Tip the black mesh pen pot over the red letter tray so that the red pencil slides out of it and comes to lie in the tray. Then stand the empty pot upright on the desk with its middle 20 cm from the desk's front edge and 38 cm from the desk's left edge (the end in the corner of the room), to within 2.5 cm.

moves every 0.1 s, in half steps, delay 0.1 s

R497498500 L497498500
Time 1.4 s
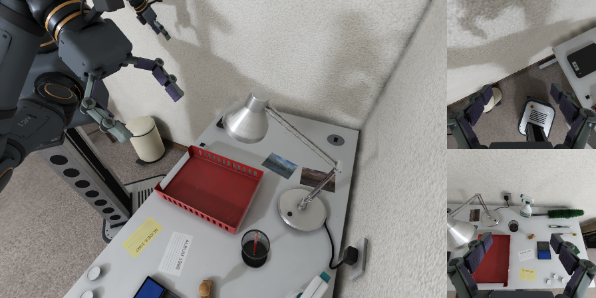C546 R465549317556575465452496412106e384562304 L414590535535590526560500420106e315536536

R497492500e500494500 L497492500
R497478500e500480500 L497480500e500480500
R497462500e503464500 L497462500e501464501
R497450500e503454500 L497452500e501454501
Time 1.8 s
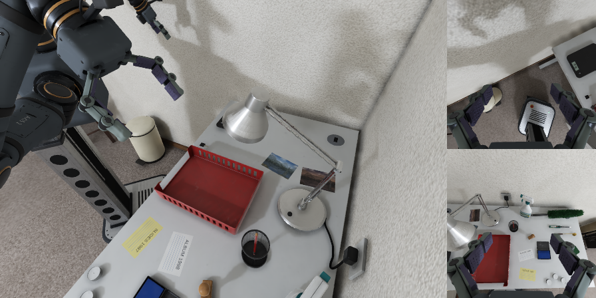C546 R465546317556575465452496412106e384559304 L414588535535590526560500420106e315533535

R497452500e503456500 L497454500e501454501
R497466500e503470500 L497468500e501468501
Re500484500
R499494501
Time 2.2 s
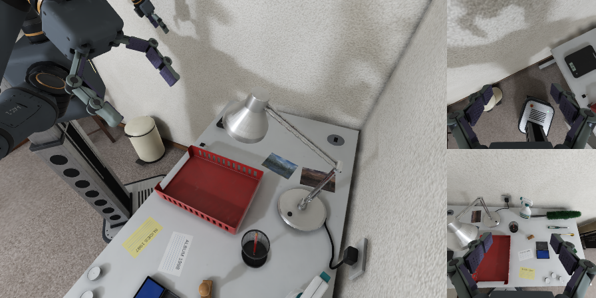C546 R465541317556575465452496412106e385554304 L414582535535590526560500420106e315527536

hold
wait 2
R497498500
R506504500499502499500
R521516501499504499500
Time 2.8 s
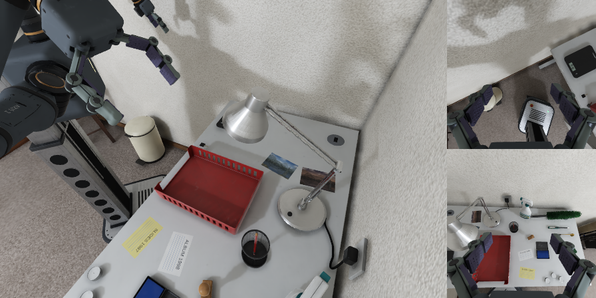C546 R466541317556575465452496412106e384553304 L414582535535590526560500420106e315527536

R545534502498508496500
R568554501497512494500
R589578502497516492500
R603602502496518490500e547534509
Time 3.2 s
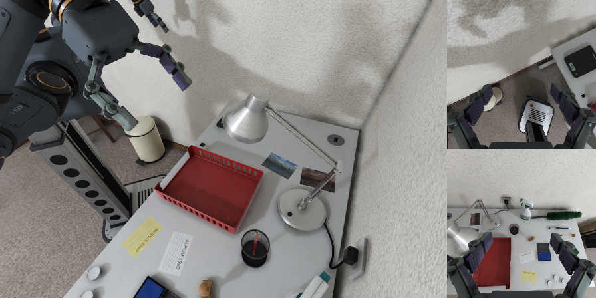C546 R471545317556574463449496414106e387555304 L414582535535590526560500420106e315527536

R612628502494518489500e550544509
R613654503493518487500e546556510
R608678503491516486500e543570510
R595700502491514483500e537582510
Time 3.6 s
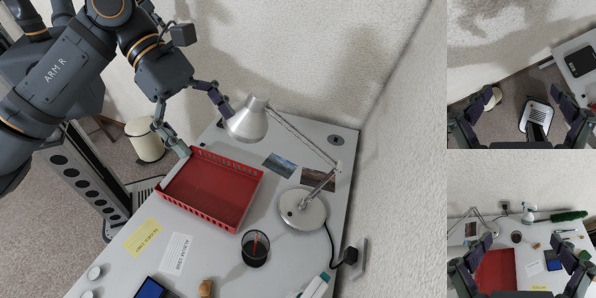C546 R488563317555570455441496420106e395561305 L414582535535590526560500420106e315527536

R575716502491510483500
R552728503493506485500
R526730502494502486500
R501726501495498487500 L496498502
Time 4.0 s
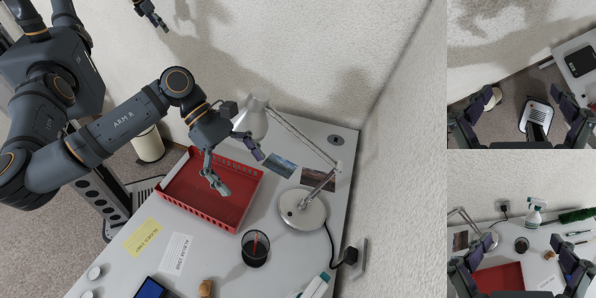C546 R502599317558563448434497425106e399577307 L414582535535590526560500420106e314527535

R480716500
R462698502498494493500
R452676501501494496500
R446648501500494497500
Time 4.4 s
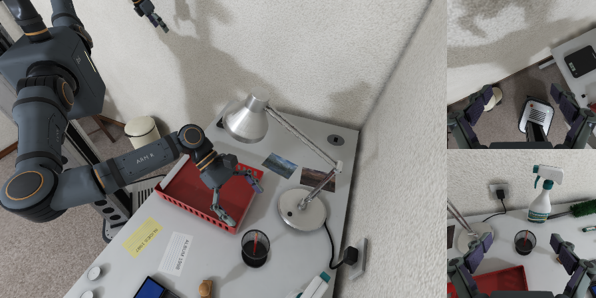C546 R500632317561559447435499424106e394589307 L414582535535590526560500420106e314527536

R448618500501494499500
R456586500
R469554501
hold
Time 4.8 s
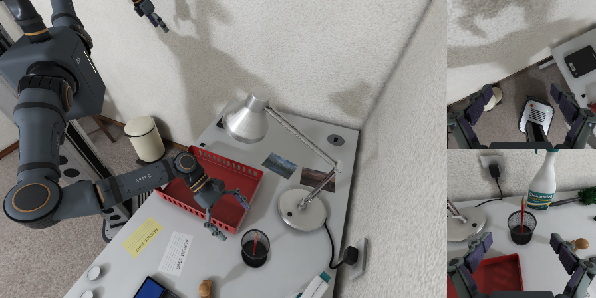C546 R493650317564558449437500422106e389595307 L414582535535590526560500420106e314527536

hold
hold
hold
hold
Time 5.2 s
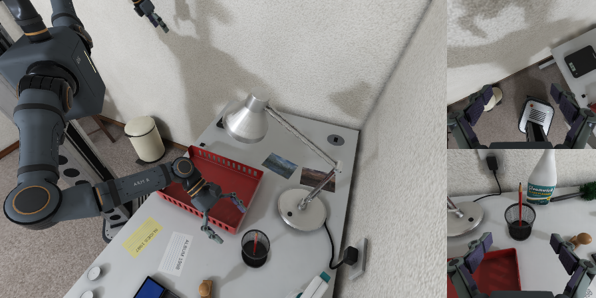C546 R492653317563558449438500422106e388596307 L414582535535590526560500420106e315527535

hold
hold
R496496499
R496494499
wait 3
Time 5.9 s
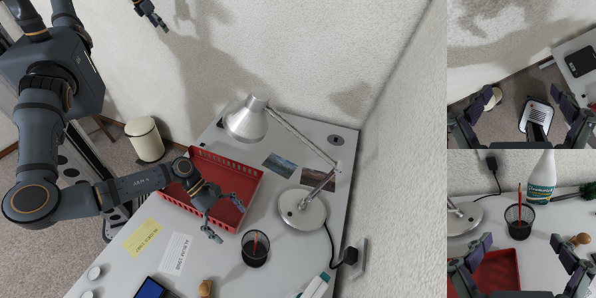C546 R492652317563558449438500422106e389594307 L414582535535590526560500420106e314527535

R499500499
R508506491
R519516483
R536530471
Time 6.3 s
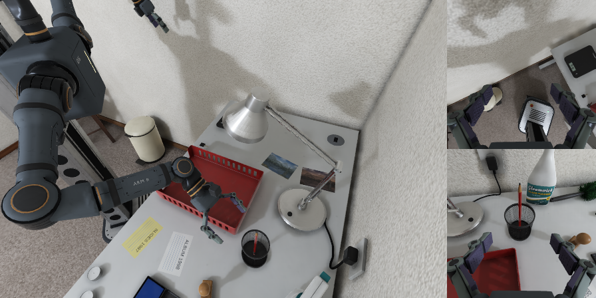C546 R492653316563558449438500422106e388597308 L414582535535590526560500420106e314527535

R549542463
R557550458
R558552459
R553548462
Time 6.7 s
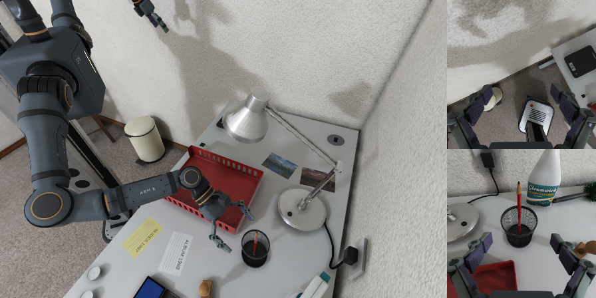C546 R500659310563559449437500422106e388612316 L414582535535590526560500420106e315527535

R544542468
R532530475
R522522482501498499466
R514512488
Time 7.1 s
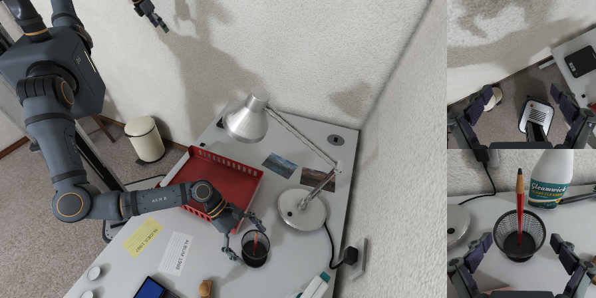C546 R506665306563559449437500422106e391618322 L414582535535590526560500420106e314527536

R508506491
R504502496
hold
hold
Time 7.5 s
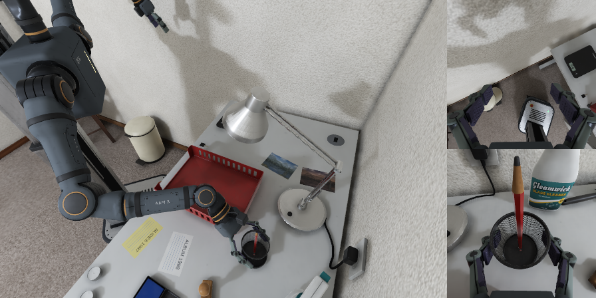C546 R508667304564559450438500422077e392619324 L414582535535590526560500420106e314527536

hold
R499500499499500499493
hold
hold
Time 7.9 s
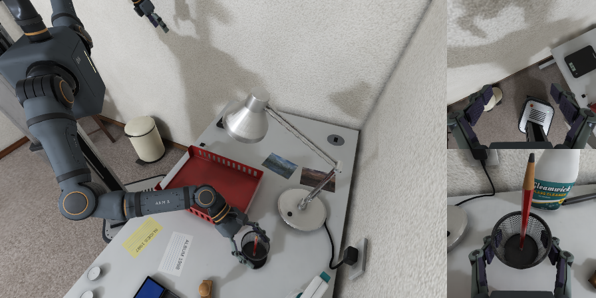C546 R508667304564559450438500422077e392619324 L414582535535590526560500420106e314527535

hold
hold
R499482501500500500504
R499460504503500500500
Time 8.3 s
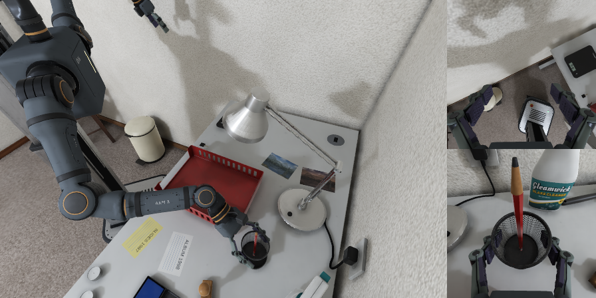C546 R508667304564558450438500422077e392619324 L414582535535590526560500420106e314527535

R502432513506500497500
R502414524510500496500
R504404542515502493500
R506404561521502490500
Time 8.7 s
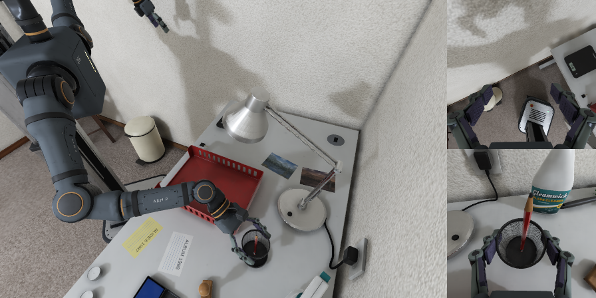C546 R509658306565559452438504422078e393613318 L414582535535590526560500420106e314527535

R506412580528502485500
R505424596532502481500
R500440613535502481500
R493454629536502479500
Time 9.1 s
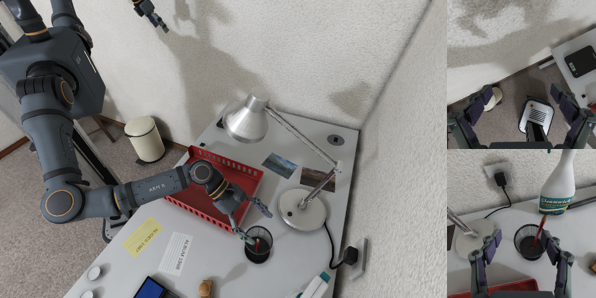C546 R510645318569560459438520424078e394608316 L414582535535590526560500420106e314527535

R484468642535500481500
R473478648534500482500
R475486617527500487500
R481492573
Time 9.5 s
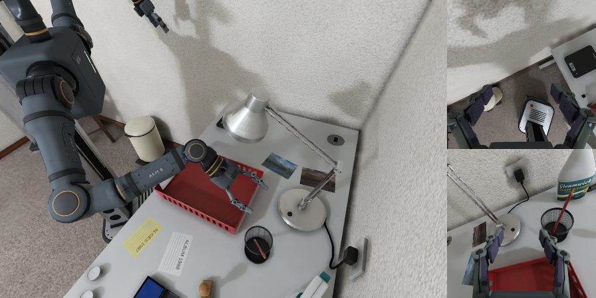C546 R509641337574559468440537429071e393614319 L414582535535590526560500420106e314527535

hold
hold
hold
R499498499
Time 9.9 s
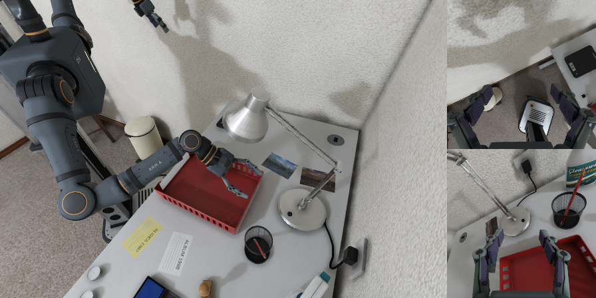C546 R507640346576559472441544432071e393619323 L414582535535590526560500420106e314527535

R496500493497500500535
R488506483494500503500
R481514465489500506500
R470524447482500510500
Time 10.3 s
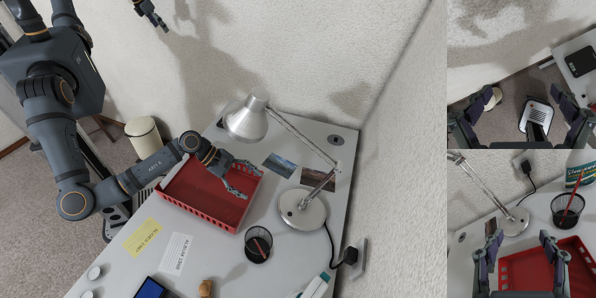C546 R506641344575559471441542431080e392617321 L414582535535590526560500420106e314527536

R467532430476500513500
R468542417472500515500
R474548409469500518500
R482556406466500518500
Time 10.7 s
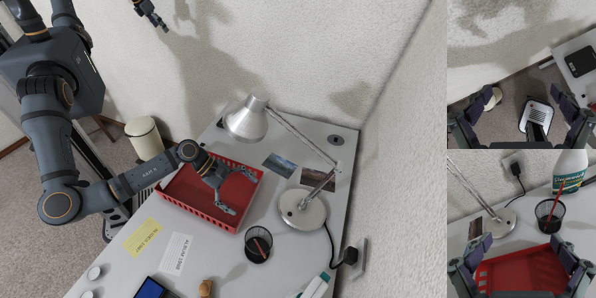C546 R501647333571560463438528426106e389609315 L414582535535590526560500420106e314527536

R496560405466500518500
R510564408468500516500
R525564416472500515500
R538562426478500512500
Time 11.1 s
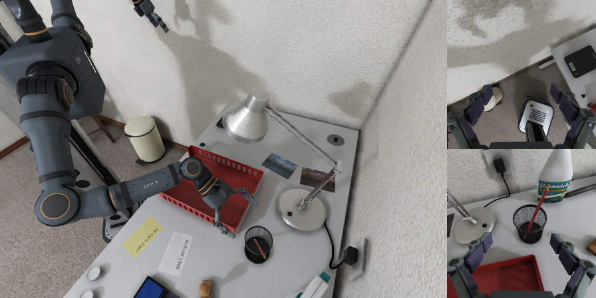C546 R501655320566559454437511423106e388611316 L414582535535590526560500420106e314527536

R541556440483500509500
R541548454
R533536468494500503500
R526526478
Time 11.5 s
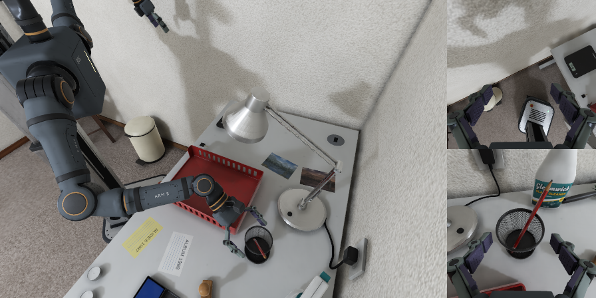C546 R508665309563559449436501423106e393621325 L414582535535590526560500420106e314527536

R518516487497500500466
R511508491
R507504496
hold
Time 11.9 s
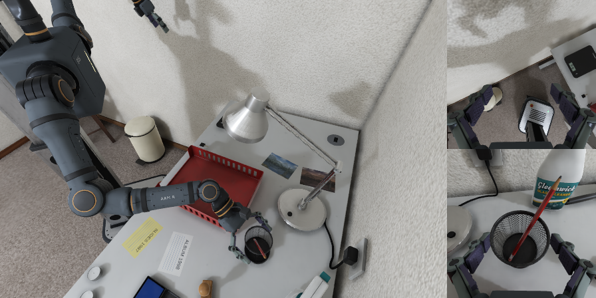C546 R511667307563558448436500423104e395622328 L414582535535590526560500420106e314527536

hold
hold
hold
hold
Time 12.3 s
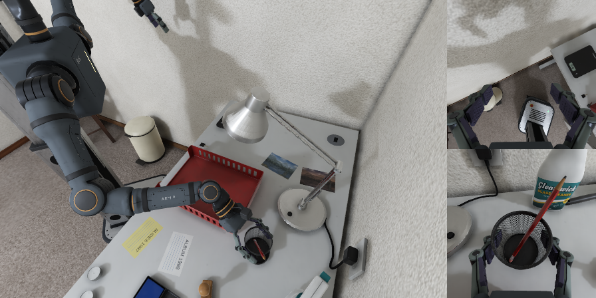C546 R511668307563558448436500423077e395623329 L414582535535590526560500420106e314527536

R497496500501500499493
R497496500501500499504
hold
R500498500500500500500
hold
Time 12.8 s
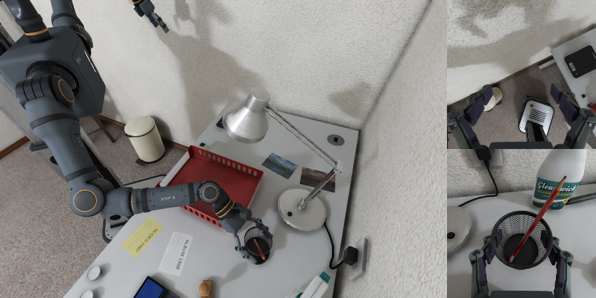C546 R511668307563558448436500423077e395623328 L414582535535590526560500420106e314527535

hold
hold
R497476503501500499500
R499452507506500497500
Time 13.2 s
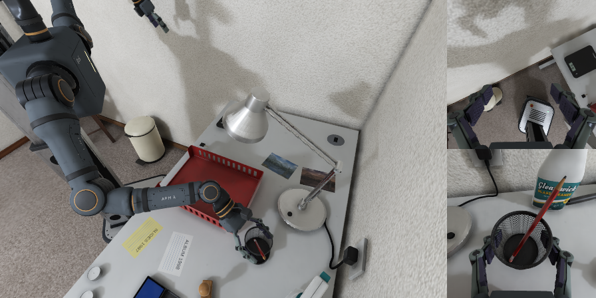C546 R511668307563558448436500423076e395623329 L414582535535590526560500420106e314527535

R499420518510500496500
R498402534515500493500
R499392557522500488500
R496392579529500484500
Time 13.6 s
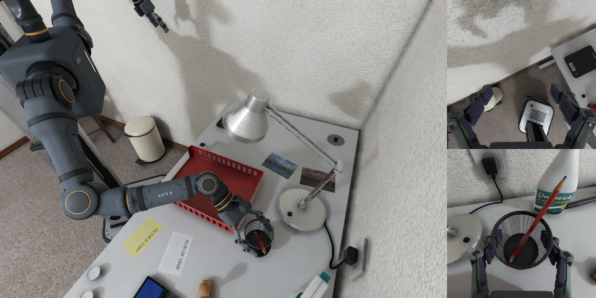C546 R511655311565559452437507423076e395616322 L414582535535590526560500420106e314527535

R493404606536500479500
R486422625540500478500
R477444641540500478500
R470464648539502479500
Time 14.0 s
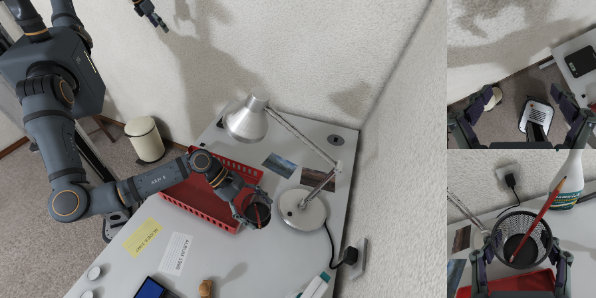C546 R510642328572560463438529427076e394611318 L414582535535590526560500420106e314527535

R458478651536502482500
R451484650534500482500
R447482640529500484500
R444478626525500485500
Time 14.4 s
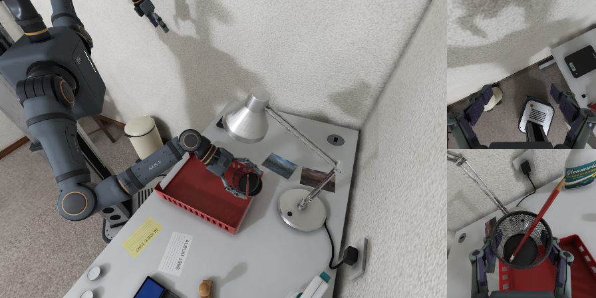C546 R505639348576558472441545433076e392619323 L414582535535590526560500420106e314527535

R450474602521500490500
R459472577515500493500
R473478549510500496500
hold
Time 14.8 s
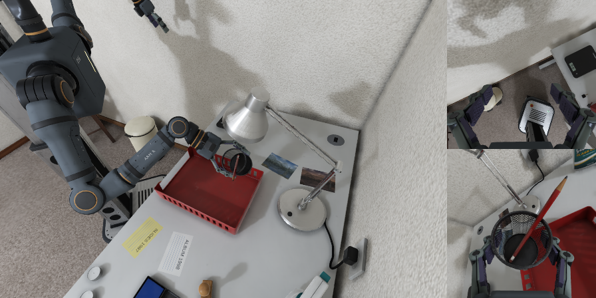C546 R498636364580556478444555438076e388629334 L414582535535590526560500420106e314527535

hold
hold
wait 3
R497500500
hold
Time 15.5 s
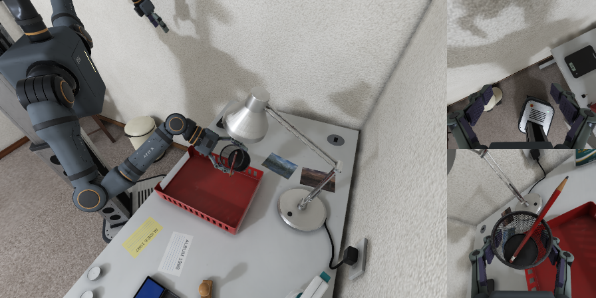C546 R497635366580556479444557439076e387632337 L414582535535590526560500420106e314527535

hold
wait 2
R500504500506504497500
R499508501514506494500
R500516503522512491500
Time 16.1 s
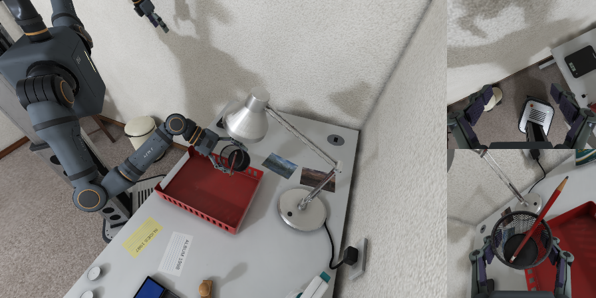C546 R497636366580556479444557440076e387632337 L414582535535590526560500420106e314527536

R500520503529514489500
R502524504535518486500
R502526504539520485500
R502528504542522485500
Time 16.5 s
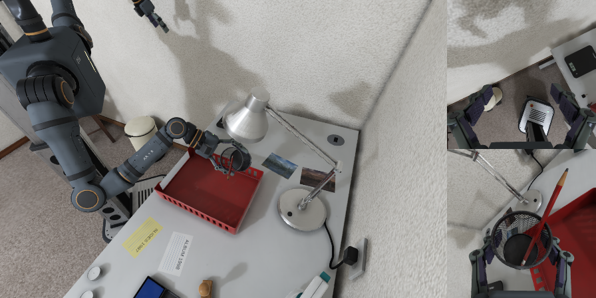C546 R497639367582554481444569454076e384633337 L414582535535590526560500420106e314527535

R502528504543522483500
R500528503545522482500
R501526501546522483500
R501524501546524483500
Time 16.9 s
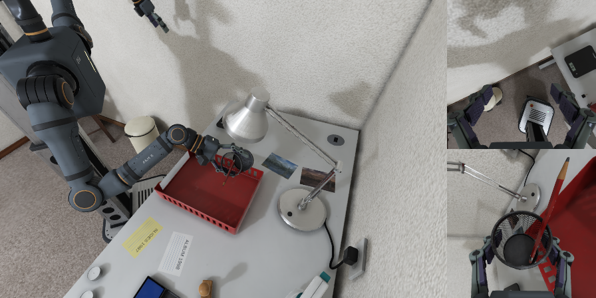C546 R498644368585551483447582478076e380634338 L414582535535590526560500420106e314527535

R503524500546524483500
R501522499546524483500
R501522499546524483500
R500520497545522482500
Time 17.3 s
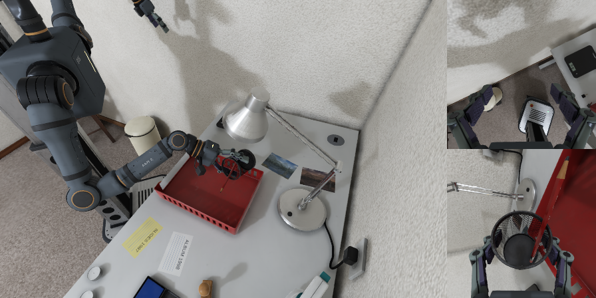C546 R499648368587547484454588506076e378635340 L414582535535590526560500420106e314527535

R500520497545524482500
R500518494545524482500
R500516494546524483500
R500514494546522483500
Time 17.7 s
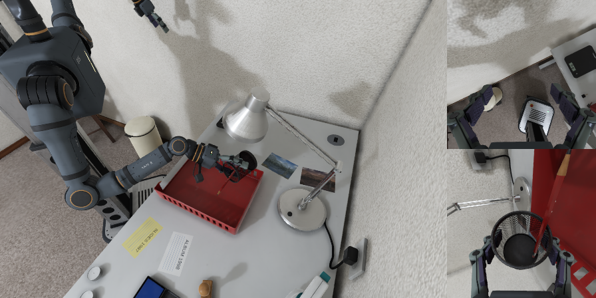C546 R499651367589542484465588533076e375637342 L414582535535590526560500420106e314527535

R498514493546522483500
R500514492546524483500
R498512490546524483500
R498510490545524482500
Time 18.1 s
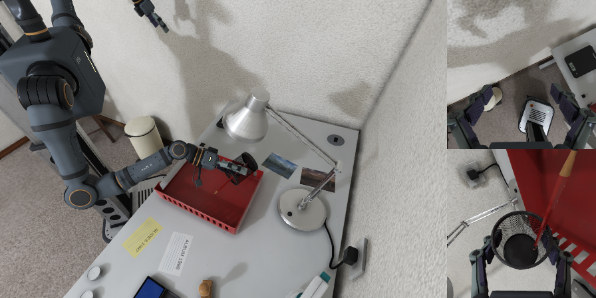C546 R499653366591538483478579557076e373637343 L414582535535590526560500420106e314527535

R498510490545524482500
R498508490545524482500
R497506489545522482500
R497504489542522485500
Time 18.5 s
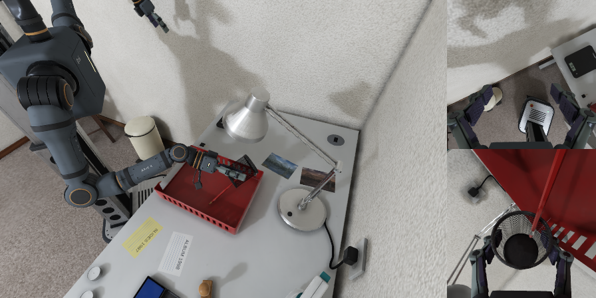C546 R499655365592534480491567574076e372638345 L414582535535590526560500420106e314527535

R497502489539520485500
R497500489534518488500
R497498492527514489500
R497498494
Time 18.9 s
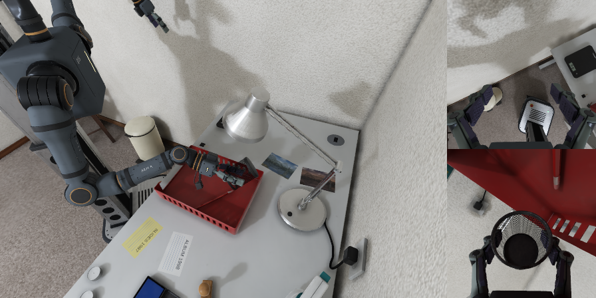C546 R499656363592531476506547588076e371639346 L414582535535590526560500420106e314527535

hold
hold
hold
hold
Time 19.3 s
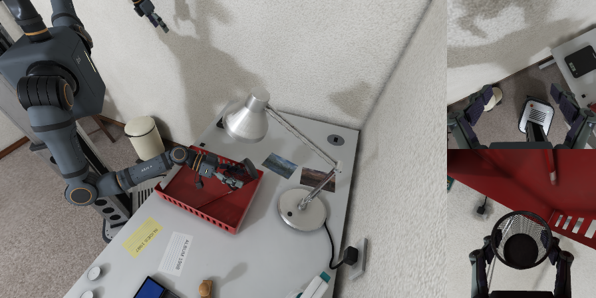C546 R499656363592531475510543590076e371639346 L414582535535590526560500420106e314527535

R500496500503502500500
R500494500507504501500
R500490503513506501500
R500488503514508502500
R502486504518510504500
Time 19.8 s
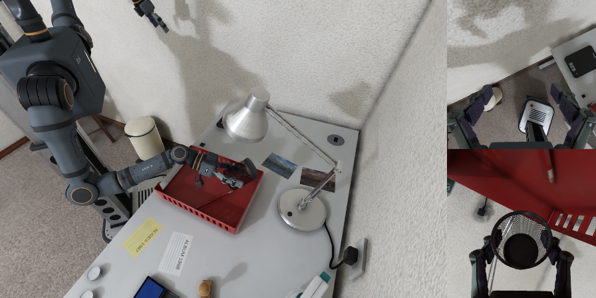C546 R499655363591532475511539591076e372639347 L414582535535590526560500420106e314527535

R503484506521512504500
R503484508526514505500
R502484510530516506500
R502482513533518506500
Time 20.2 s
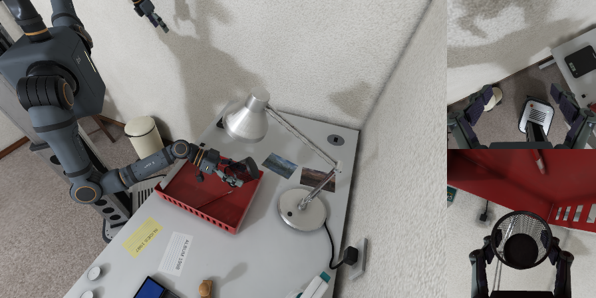C546 R500653364588538473517527595076e375640349 L414582535535590526560500420106e314527535

R502482516534520508500
R503482520537522508500
R503482523538522509500
R502482527541524509500
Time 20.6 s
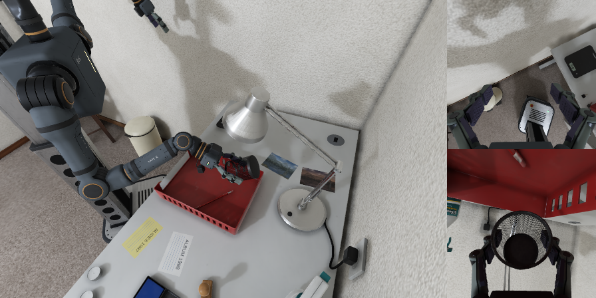C546 R500651367583547471528510596076e379641353 L414582535535590526560500420106e314527535

R502484530541524509500
R499486533544526509500
R499486535546526510500
R500486538546526510500
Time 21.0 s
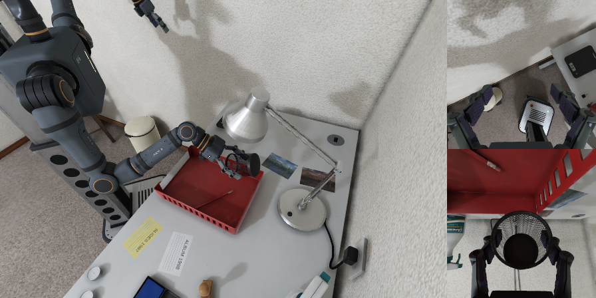C546 R501649371578556472539492592076e384641358 L414582535535590526560500420106e314527535

R500488541546526510500
R498490542546526510500
R498490545546526510500
R496490548547526509500
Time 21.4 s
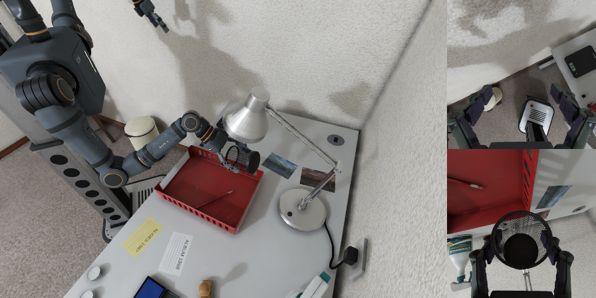C546 R501648378570568477553471579076e391641365 L414582535535590526560500420106e314527536

R496490548547526509500
R494492550547526509500
R494492550547526512500
R493492551547526512500
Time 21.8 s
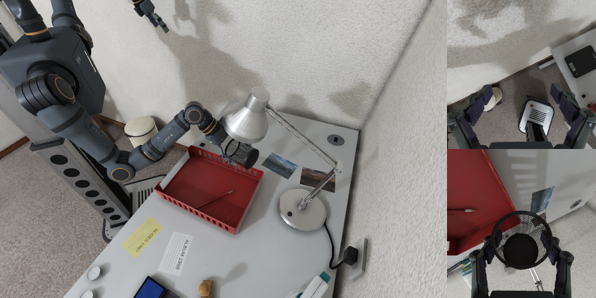C546 R500647386564576486565456562076e396640370 L414582535535590526560500420106e314527536

R493492551547526512500
R491494550546526510500
R491496550547526509500
R490496548547526509500
